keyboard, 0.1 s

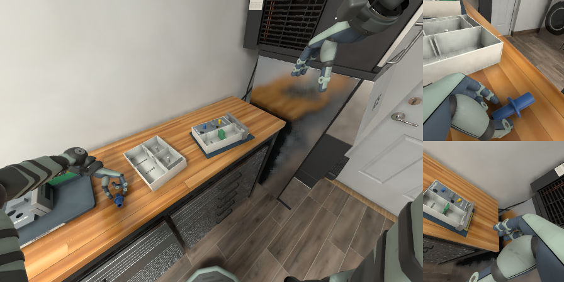R 229 121 344, -1 100 0, -14 0 99, 81, tips 13 -10 103, 18 89 104, 3 90 105, -11 90 102. L -366 527 260, 27 65 -71, -80 -25 -54, 18, tips 13 -18 104, 12 -60 105, 6 -37 63, -8 -34 56. Base. Head -8 43. Camera 1578, 0 68 73, 100 0 0

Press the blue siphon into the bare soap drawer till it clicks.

L> d1 f2 s2 x1
